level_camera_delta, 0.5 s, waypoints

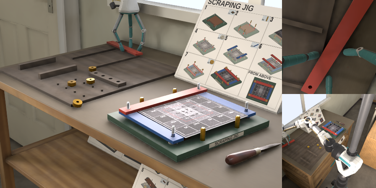R -46 486 1793, 1 100 -6, 89 1 45, 64, tips 0 -31 199, 37 21 199, -37 21 199. Base. Camera 508, 0 36 93, 100 0 0

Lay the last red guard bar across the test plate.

R500500500500500500490t500516502i500500500m500501500 B500500500
